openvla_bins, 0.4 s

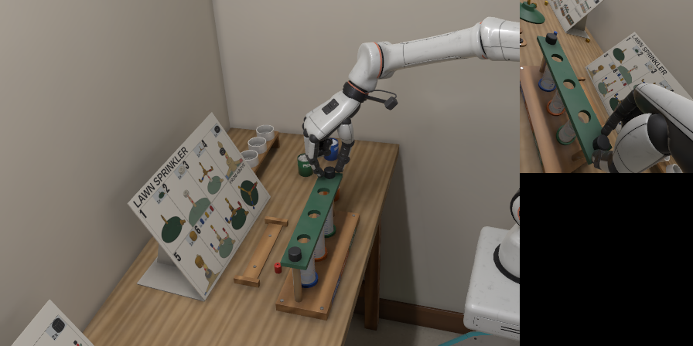R 176 -12 1515, 9 81 57, -96 23 -18, 15, tips 21 41 177, 23 91 178, 10 64 99, -14 59 89, -31 58 80. Base. Camera 1046, -9 -82 -57

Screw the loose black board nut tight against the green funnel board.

128 128 128 128 128 128 4 112 136 127 143 121 127 128 128 128 128 128 128 128 128 128 128 128 128
